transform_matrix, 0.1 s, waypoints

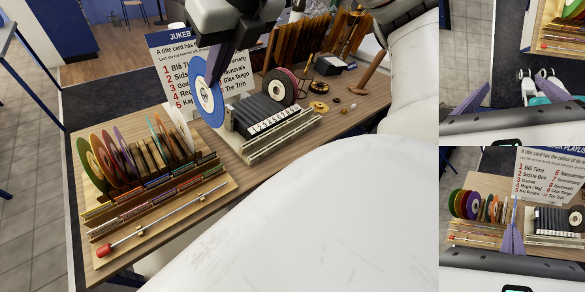R 405 -267 1117, 47 -6 -88, -14 -99 -1, 1. L 270 280 1062, 0 0 -100, 12 -99 0, 128. Base. Head -41 49. Camera 129 -51 1303, 50 -43 -75, -65 -76 0
right matrix: 0.873 -0.142 0.466 0.405 -0.131 -0.990 -0.057 -0.267 0.469 -0.011 -0.883 1.117; gripper: 0.001
left matrix: 0.993 0.118 -0.001 0.270 0.118 -0.993 0.001 0.280 -0.001 -0.001 -1.000 1.062; gripper: 0.128
base: 0.000 0.000 0.000
head: -0.709 0.848

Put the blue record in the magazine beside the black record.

right matrix: 0.870 -0.152 0.470 0.414 -0.136 -0.988 -0.067 -0.342 0.475 -0.005 -0.880 1.114; gripper: 0.000
left matrix: 0.993 0.118 -0.001 0.270 0.118 -0.993 0.002 0.279 -0.001 -0.002 -1.000 1.062
head: -0.709 0.846
